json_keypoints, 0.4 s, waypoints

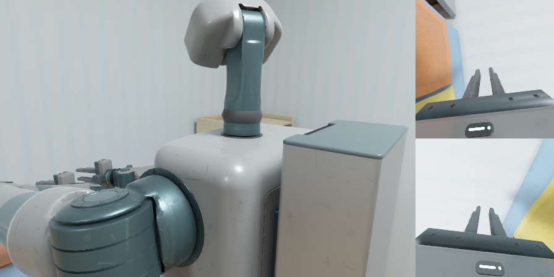R 932 -153 151, 97 20 -11, -10 -2 -99, 26. L 896 13 151, 98 19 -11, 10 2 99, 26. Base. Camera -198 397 563, 62 -75 -22, -77 -64 1
{"right": {"points": [815.5, -177.6, 164.1, 934.7, -152.9, 174.0, 930.0, -153.8, 128.7]}, "left": {"points": [778.6, -10.5, 164.0, 898.0, 13.3, 174.0, 893.2, 12.2, 128.4]}, "base": [0.0, 0.0, 0.000]}

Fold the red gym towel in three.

{"right": {"points": [721.9, -176.6, 208.6, 834.1, -153.8, 165.7, 809.9, -158.7, 125.6]}, "left": {"points": [693.5, -6.3, 209.1, 804.9, 19.6, 165.8, 780.6, 13.7, 125.7]}}
